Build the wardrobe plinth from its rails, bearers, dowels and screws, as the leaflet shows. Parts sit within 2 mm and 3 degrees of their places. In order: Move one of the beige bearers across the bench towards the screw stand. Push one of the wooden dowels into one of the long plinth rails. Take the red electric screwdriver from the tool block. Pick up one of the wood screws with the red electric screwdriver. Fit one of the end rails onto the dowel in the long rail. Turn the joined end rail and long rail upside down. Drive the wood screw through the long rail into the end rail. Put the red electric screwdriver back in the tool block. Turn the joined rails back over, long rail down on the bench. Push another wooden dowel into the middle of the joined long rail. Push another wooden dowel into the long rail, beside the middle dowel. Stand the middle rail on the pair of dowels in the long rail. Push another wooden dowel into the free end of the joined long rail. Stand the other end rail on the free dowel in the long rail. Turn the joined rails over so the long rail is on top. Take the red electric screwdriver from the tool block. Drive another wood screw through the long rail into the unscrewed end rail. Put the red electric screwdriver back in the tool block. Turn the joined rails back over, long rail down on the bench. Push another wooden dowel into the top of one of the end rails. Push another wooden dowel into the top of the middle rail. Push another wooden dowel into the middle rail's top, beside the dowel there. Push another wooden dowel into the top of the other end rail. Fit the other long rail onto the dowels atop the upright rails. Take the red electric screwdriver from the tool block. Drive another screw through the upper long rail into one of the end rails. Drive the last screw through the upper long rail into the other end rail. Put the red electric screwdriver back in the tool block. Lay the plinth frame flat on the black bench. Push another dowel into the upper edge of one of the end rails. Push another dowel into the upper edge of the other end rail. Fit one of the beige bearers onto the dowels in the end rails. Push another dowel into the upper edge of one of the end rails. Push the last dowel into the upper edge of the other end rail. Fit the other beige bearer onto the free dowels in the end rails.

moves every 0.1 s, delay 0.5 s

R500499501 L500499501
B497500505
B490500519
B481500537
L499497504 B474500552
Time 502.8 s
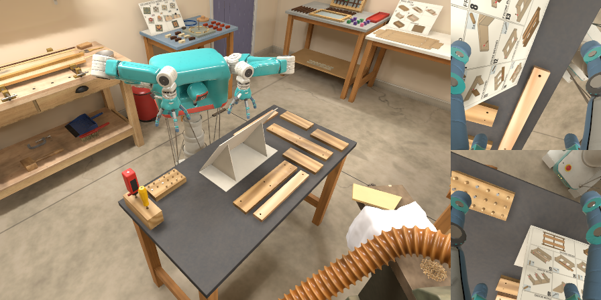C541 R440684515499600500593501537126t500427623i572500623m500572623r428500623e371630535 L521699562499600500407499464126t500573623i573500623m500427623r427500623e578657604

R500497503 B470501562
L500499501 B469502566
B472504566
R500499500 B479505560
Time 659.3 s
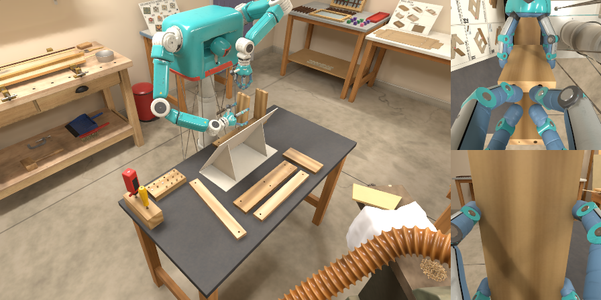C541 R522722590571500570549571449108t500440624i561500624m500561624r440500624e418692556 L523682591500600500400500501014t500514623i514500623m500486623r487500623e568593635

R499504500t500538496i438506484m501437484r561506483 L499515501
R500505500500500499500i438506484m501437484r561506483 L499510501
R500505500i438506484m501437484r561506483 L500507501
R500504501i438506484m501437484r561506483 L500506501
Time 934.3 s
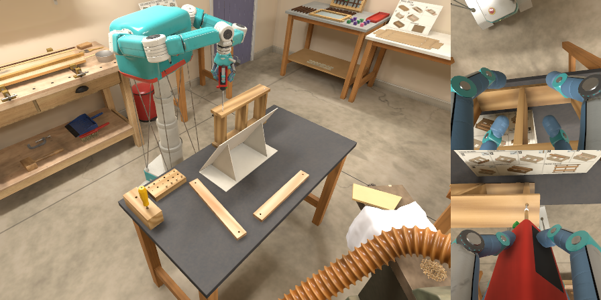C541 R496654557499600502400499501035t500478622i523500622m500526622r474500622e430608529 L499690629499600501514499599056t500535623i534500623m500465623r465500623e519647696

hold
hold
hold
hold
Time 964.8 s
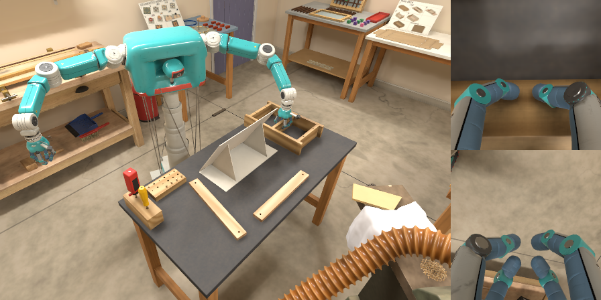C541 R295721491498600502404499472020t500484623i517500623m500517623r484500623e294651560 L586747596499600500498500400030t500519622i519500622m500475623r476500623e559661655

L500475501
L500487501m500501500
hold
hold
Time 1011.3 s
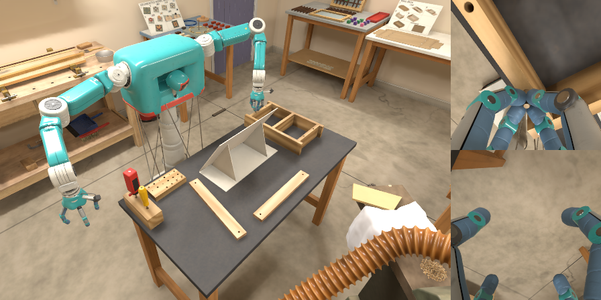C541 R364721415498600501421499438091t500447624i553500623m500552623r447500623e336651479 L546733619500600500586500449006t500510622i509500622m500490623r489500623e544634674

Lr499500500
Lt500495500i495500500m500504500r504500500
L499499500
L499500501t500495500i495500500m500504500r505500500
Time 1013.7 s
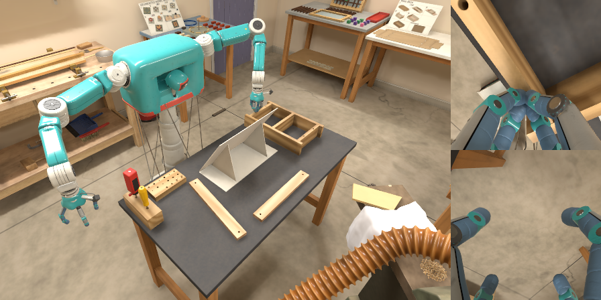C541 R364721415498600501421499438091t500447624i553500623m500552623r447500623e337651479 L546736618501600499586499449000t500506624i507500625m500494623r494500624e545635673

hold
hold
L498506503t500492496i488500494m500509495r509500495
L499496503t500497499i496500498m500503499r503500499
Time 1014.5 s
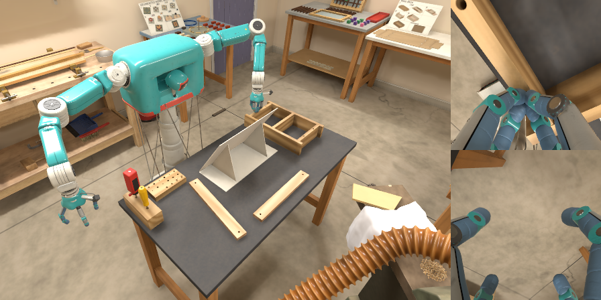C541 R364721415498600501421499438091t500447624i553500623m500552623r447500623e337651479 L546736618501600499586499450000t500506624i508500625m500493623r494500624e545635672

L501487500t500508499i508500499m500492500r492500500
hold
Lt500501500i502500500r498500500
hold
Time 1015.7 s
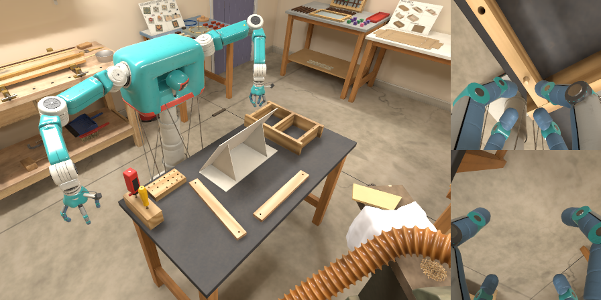C541 R368716417498600501420499440091t500447624i553500623m500552623r447500623e336648479 L546725618500600500586500449042t500529624i527500624m500473623r473500623e542630678

R549461527501511500500
R553471529501512500500
R556480530500512499500
R559490532500513499500
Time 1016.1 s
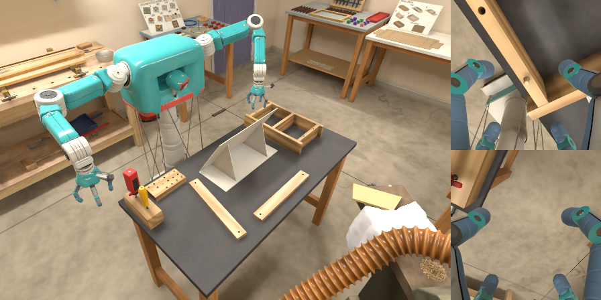C541 R384696426498600500413499451091t500447624i553500623m500552623r447500623e337641479 L546725618500600500586500449089t500552624i551500624m500449623r449500623e542630677

R559499533500513500500
R558509532500513500500
R556518531500513499500
R553526530500512499500
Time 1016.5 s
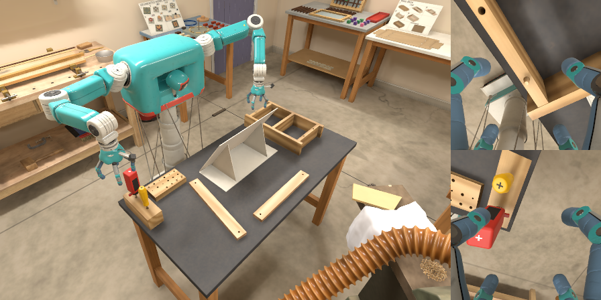C541 R407683437499600500406499466091t500447624i553500623m500552623r447500623e347641475 L546725618500600500586500449091t500553623i552500623m500448623r448500623e542630678

R550533528500511500500
R545540525500510500500
R542546524500510499500
R537550522499509499500
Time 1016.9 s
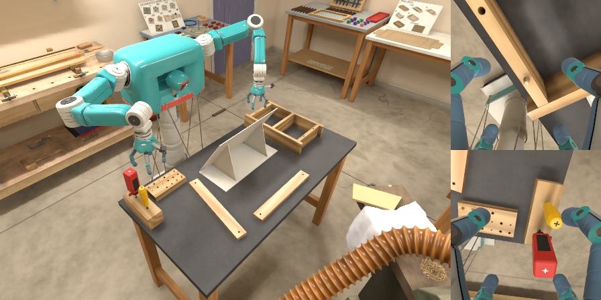C541 R432687451499600500401499485091t500447624i553500623m500552623r447500623e365646471 L547725618500600500586500449091t500553623i552500623m500448623r448500623e542630678

R534552520499508499500
R533551519500507499500
R531547518500506500500
R524537514499505500500
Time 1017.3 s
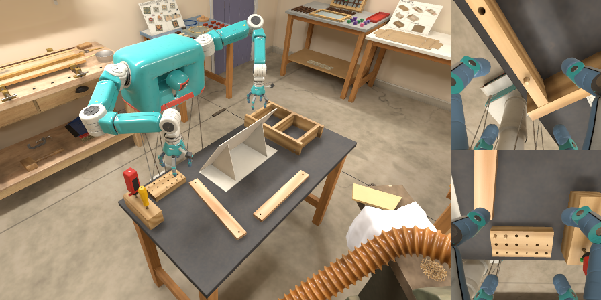C541 R453704462499600501400499501091t500447624i553500623m500552623r447500623e382656471 L547725618500600500586500449091t500553623i552500623m500448623r448500623e542630678

R517526510499504499500
R508513506
hold
hold
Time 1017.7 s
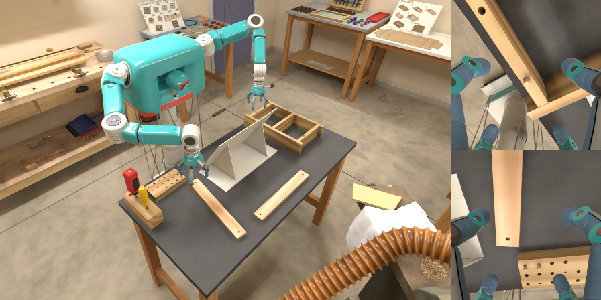C541 R466724469500600501401500511091t500447624i553500623m500552623r447500623e393665474 L546725618500600500586500449091t500553623i552500623m500448623r448500623e542630678

R499498500
R499500500
R500510500
R500522500
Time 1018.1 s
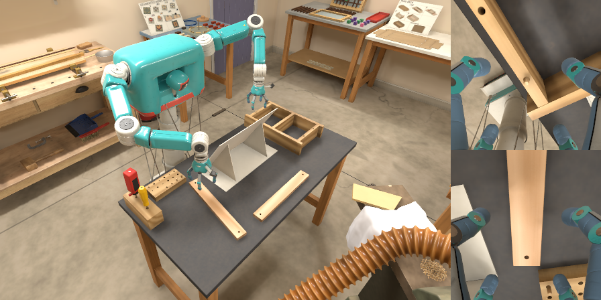C541 R473734472500600500401500516091t500447624i553500623m500552623r447500623e402672479 L546725618500600500586500449091t500553623i552500623m500448623r448500623e542630678

R499532500
R500537500
R499533499
R500525500
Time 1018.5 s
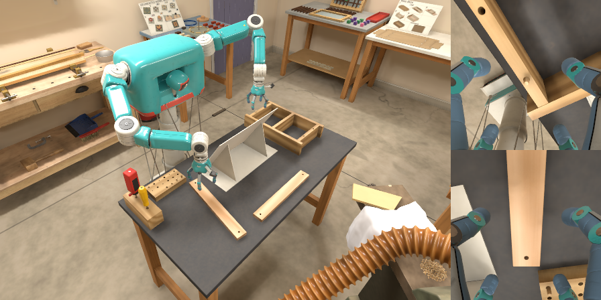C541 R473736472500600500401500516091t500447624i553500623m500552623r447500623e402673480 L546725618500600500586500449091t500553623i552500623m500448623r448500623e542630678

R500513500
hold
hold
hold
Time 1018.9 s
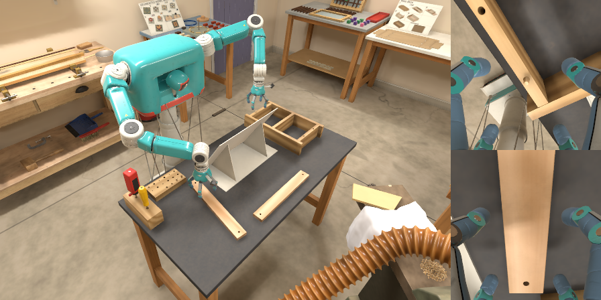C541 R473751472500600500401500516091t500447624i553500623m500552623r447500623e404680483 L546725618500600500586500449091t500553623i552500623m500448623r448500623e542630678

R499499501t500505500i495500500m500496500r505500500
R499500501
R499500500i495500500m500495500r505500500
R500500500i495500500m500495500r505500500
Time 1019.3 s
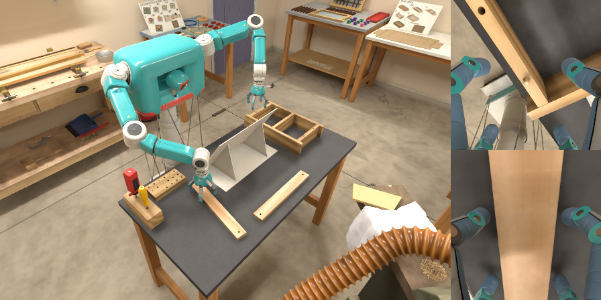C541 R473755471500600500401500516091t500447624i553500623m500552623r447500623e405681485 L546725618500600500586500449091t500553623i552500623m500448623r448500623e542630678

R500500501t500501500i495500500m500495500r505500500
Rt500497500i495500500m500495500r505500500
R499500501i495500500m500495500r505500500
Ri495500500m500495500r505500500
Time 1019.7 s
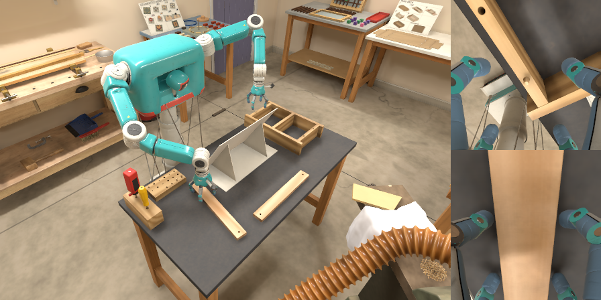C541 R473755471500600500401500516083t500452624i548500623m500549623r452500623e405681485 L546725618500600500586500449091t500553623i552500623m500448623r448500623e542630678

R500500500t500504499i495500499m500495499r506500499
R500500500t500518498i477500495m500477495r523500495
Rt500532492i459500484m500459484r541500484
Rt500537486i451500472m500450472r552500471
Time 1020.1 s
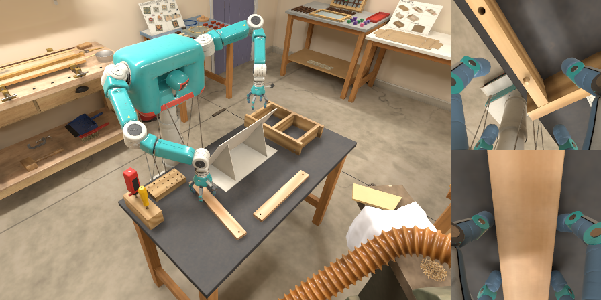C541 R473756472500600500401500516080t500451624i544500623m500544623r456500623e405682485 L546725618500600500586500449091t500553623i552500623m500448623r448500623e542630678

Ri452500472m500451471
hold
R499497501 L499498499499500500500
R500486501m500452472 L497492491494502501500
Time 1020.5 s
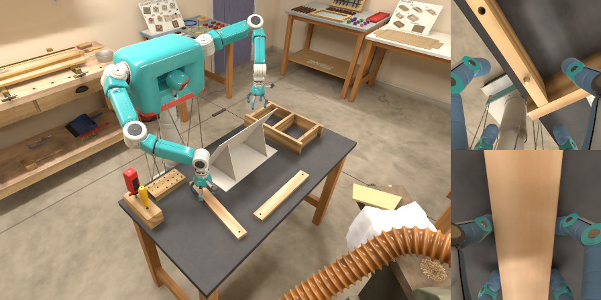C541 R473756471500600500401500516068t500458623i539500623m500540623r459500623e405682485 L546725618500600500586500449091t500553623i552500623m500448623r448500623e542630678

R500472500 L494484482488505503500
R500455500500500499500 L491476472481508505500
R500443501502499499500 L489471465476510506500
R501437502503498498500 L488468460473510506500
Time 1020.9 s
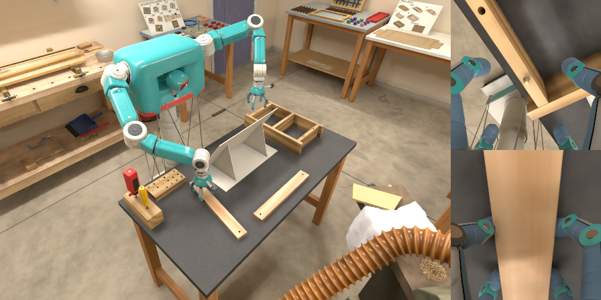C541 R473756471500600500401500516067t500459622i538500622m500539623r460500623e405682485 L546725618500600500586500449091t500553623i552500623m500448623r448500623e542630678

R501435502504499498500 L487467457471510506500e497497503
R501435502504499498500 L487467457470510505500
R501435502504498498500 L487467457470510504500
R500435503504498498500 L487468457470509503500
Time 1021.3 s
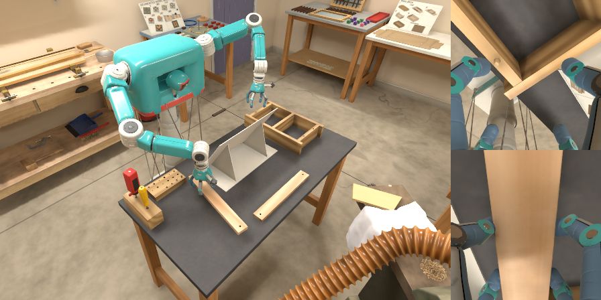C541 R473739472500600502401500515067t500459622i538500622m500539623r460500623e402674480 L543716606492596474581491442091t500553623i552500623m500448623r448500623e539629682

R501434503504498498500 L487467456469508502500
R501435503505498497500 L486467456468507502500
R502437508507497496500 L486467455468506501500
R506446520513495493500 L487467456468505500500
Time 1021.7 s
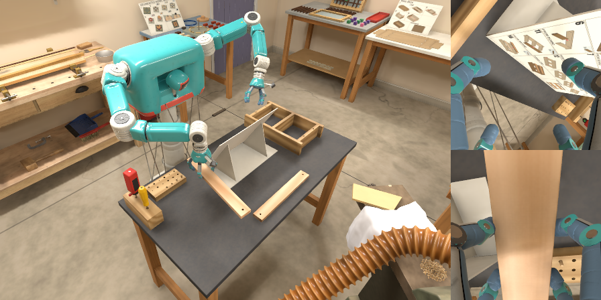C541 R474715473503600508401502513067t500459622i538500622m500539623r460500623e401664477 L538703588480579442574474438092t500553623i552500623m500448623r448500623e538628683

R511458534519493489500 L487467457468504500500
R514477542523491486500 L488471458472502500500
R515491547525491484500 L488477459478501500500
R515498548526491484500t500533487i452501472r550501472 L488485465487501500500
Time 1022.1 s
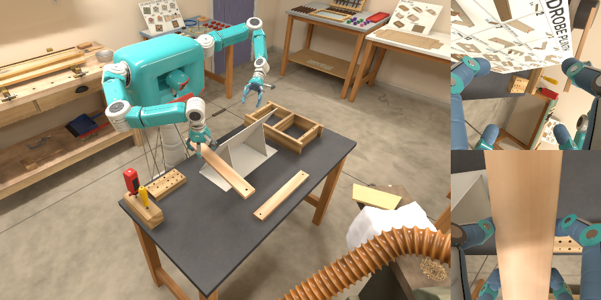C541 R474688474506599516401504510067t500459622i538500622m500539623r460500623e401652475 L533689569470546416569449448092t500553623i552500623m500448623r448500623e542635680

R516499549525492483500 L489493474494500500500
R516500550524493482500i452501472r550501472 L493497487
R515500551524494481500i452501472r550501471
R515500550524495480500i452501472r550501471 L498498501
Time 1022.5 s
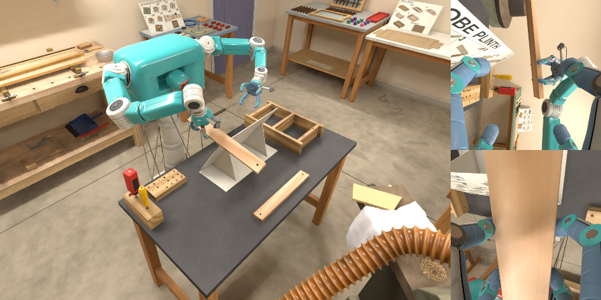C541 R481673493520585550403522501067t500459622i538500622m500539623r460500623e403653476 L527675547466505406566431472092t500553623i552500623m500448623r448500623e546665669

R515500548524495480500i452501472r550501471
R513500541523496481500i453501473r550501472
R510501533521497482500i452502473r550502472
R505501521517499485500i452502473r550502472
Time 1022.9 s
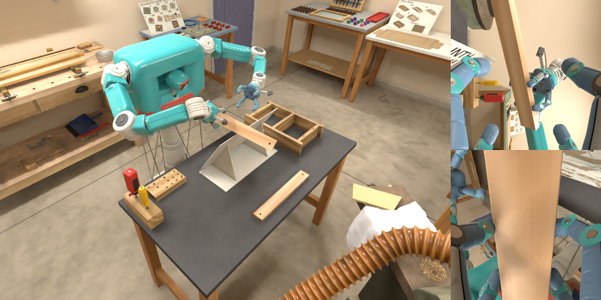C541 R487673512530558576410543502066t500459622i538500622m500539623r460500623e404665478 L524673540466500406567429476092t500553623i552500623m500448623r448500623e546670662

R502500511512500490500i452502473r550502472
R501499505506500494500i452502473r550502472
Ri452502473r550502472
Ri452502473r550502472
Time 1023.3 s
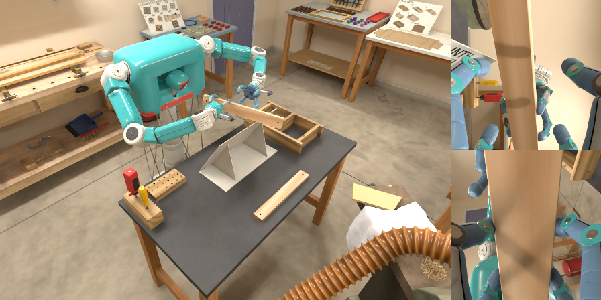C541 R494673531535518592425564515066t500459622i538500622m500539623r460500622e407684488 L524673540466500406567429476092t500553623i552500623m500448623r448500623e546670662

Ri452502473r550502472
Ri452502473r550502472 L499499499
Ri452502473r550502472 L495500492
Ri452502473r550502472 L490502484
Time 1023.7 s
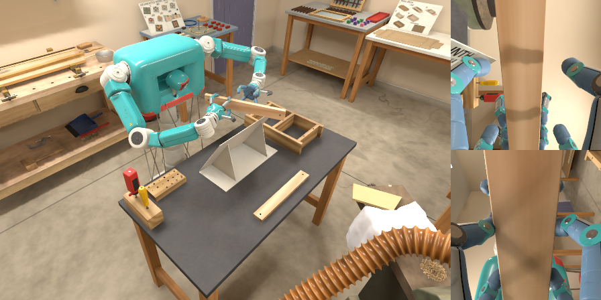C541 R496673535535500594434571525066t500459622i538500622m500539623r460500623e409694495 L524673540466500406567429476092t500553623i552500623m500448623r448500623e546670662

Ri452502473r550502472 L489502481
Ri452502473r550502472 L491500483501500500500
Ri452502472m499452472r550502471 L494499490
Ri452502472m499452472r550502471
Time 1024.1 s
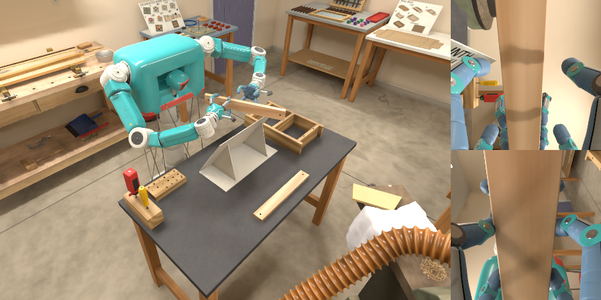C541 R496673535535500594434571525066t500459622i538500622m500539623r460500622e409695496 L523673538466500406566429476092t500553623i552500623m500448623r448500623e547670660

Ri452502473r550502472
Ri452502473m499452473r550502472
Ri452503472m499452472r550503471
Ri452503472m499452472r550503471
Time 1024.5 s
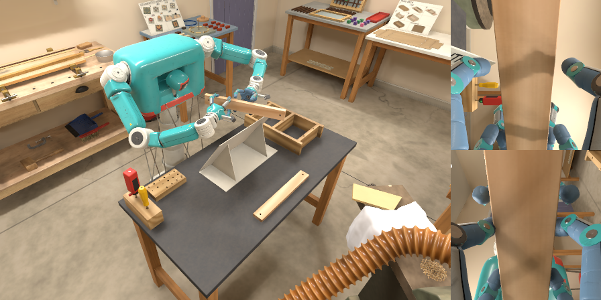C541 R496673535535500594434570525066t500459622i538500622m500539623r460500622e409694496 L520674531465501406567430475092t500553623i552500623m500448623r448500623e547670653

Ri452503472m499452472r550503471
Ri452503473m499452473r550503472 L499498501
Ri452503473m499452473r550503472
Ri452503472m499452472r550503471 L499498501
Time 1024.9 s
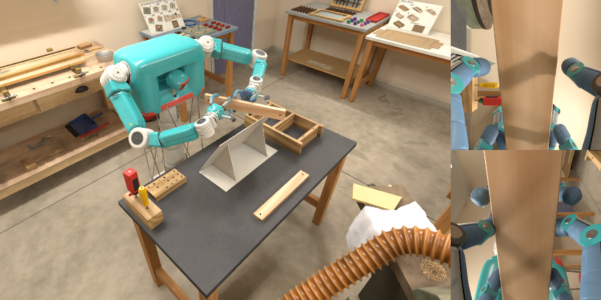C541 R496673535535500594434571525066t500459622i538500622m500539623r460500622e409694496 L520674531465501406567430475092t500553623i552500623m500448623r448500623e547670653

Ri452503472m499452472r550503471
Ri452503472m499452472r550503471
Rt500533488i452503473m499452473r550503472 Lt500493500i495500500m500505500r505500500
Ri452503473m499452473r550503472 L499498500
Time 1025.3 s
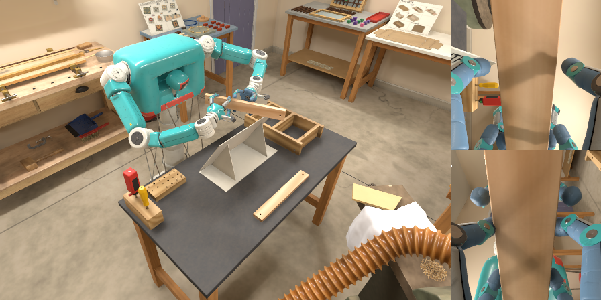C541 R496673535535500594434570525066t500459622i538500622m500539623r460500622e409694496 L520674531466501406567430475092t500553623i552500623m500448623r448500623e547670653

Ri452503472m499452472r550503471 Li495500500m500505500r505500500
Ri452503472m499452472r550503471 Li495500500m500505500r505500500
Ri452503472m499452472r550503471 L498499499i495500500m500505500r505500500
Ri452503473m499452473r550503472 Lt500497500i495500500m500505500r505500500
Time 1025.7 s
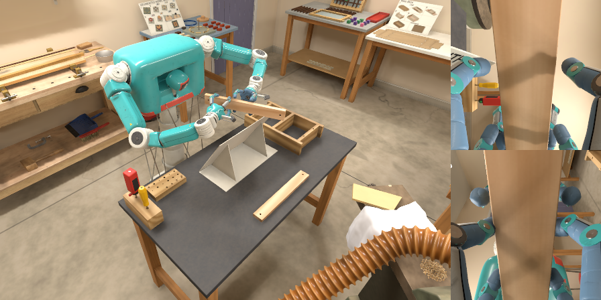C541 R496673535535500594434570525066t500459622i538500622m500539623r460500622e409694496 L520674531465501406567430475089t500551623i552500623m500449623r448500623e547670653

Ri452503473m499452473r550503472 Lt500495500i495500500m500505500r505500500
Ri452503473m499452473r550503472 L499498500t500495500i495500500m500505500r501500500
Ri452503472m499452472r550503471 L499498499t500499500i499500500m500501500r501500500
Ri452503472m499452472r550503471 L498499499t500485497i478500495m500522495r523500495
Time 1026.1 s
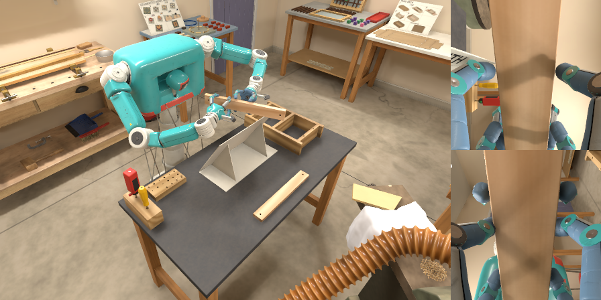C541 R496673535535500594434570525066t500459622i538500622m500539623r460500622e409694496 L519674531466501406567430475078t500546623i545500623m500455623r455500623e547670652

Ri452503472m499452472r550503471 Lt500471490i459500483m500541483r543500483
Ri452503472m499452472r550503471 Lt500461483i449500470m500551470r552500470
Ri452503472m499452472r550503471 Lt500463484i450500471m500550471r550500471
Ri452503472m499452472r550503471 Li450500472m500549472
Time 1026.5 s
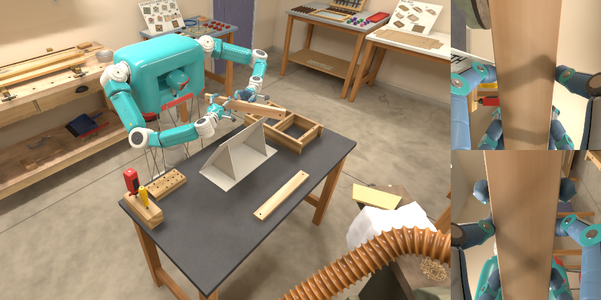C541 R496673535535500594434571525066t500459622i538500622m500539623r460500622e409694495 L519674530466501406567430475072t500543623i543500623m500457623r456500623e547670652

Ri452503472m499452472r550503471 Lr549500472
R499498501t500517496i472502491m499472491r529502491 Li451500472
Rt500499500i499500500m500499500r501500500
R499498500t500499500i501500500m500501500r499500500
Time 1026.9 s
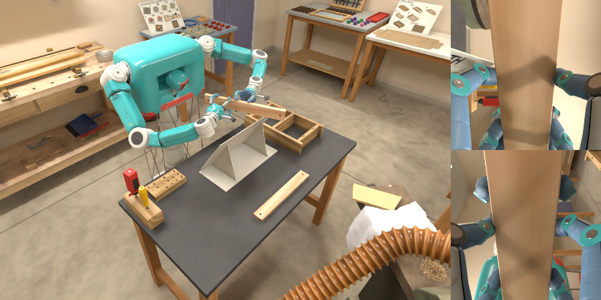C541 R496673535535500594434570525066t500459622i538500622m500539623r460500622e409695496 L519674530466501406567430475065t500540622i540500622m500461622r460500622e547670651

R498498499t500498500i502500500m500502500r498500500
R496498494t500497500i502500500m500502500r498500500e499502501
R493498484t500493500i508500500m500508500r493500500
R491499476t500491500i512500500m500512500r489500500 L499498501
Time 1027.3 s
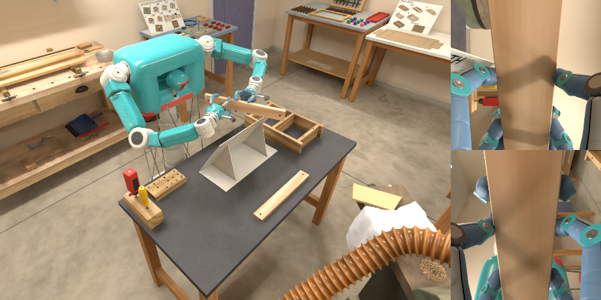C541 R495673535535500594434570525069t500458622i539500623m500540623r458500623e408695495 L519674530465501406567430475065t500540622i540500622m500461622r460500622e547670651

R490499474t500494501r492500500
R492499481i505500500m500505500r496500500 L506496502501500498500
R496499492m500501500 L518495506505501495500
Ri499500500m500499500 L533494511510501492500
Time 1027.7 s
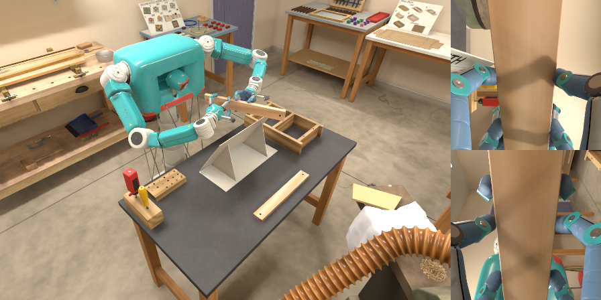C541 R494673532535500594434571525078t500453622i545500623m500545623r454500623e408695495 L519674530466501406567430475065t500539622i540500622m500461622r460500622e547670651

L546492514515501490500
L555491517518501488500
L559493521520502486500
L558499526522502485500
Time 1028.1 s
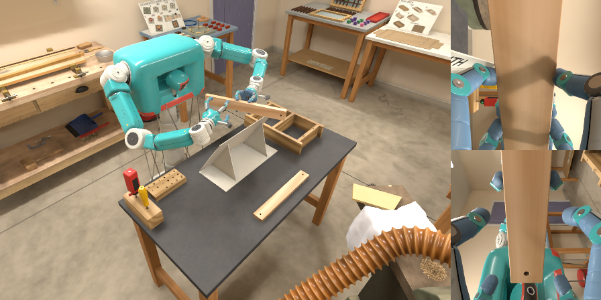C541 R491673523535500594434571525093t500447623i554500623m500554623r447500623e406693492 L523674531465505406564429472065t500539622i540500622m500461622r460500622e549665652

L555506530524503484500
L550513534525504483500
L543519536526505483500e497481487
L536526538527506484500e497484485
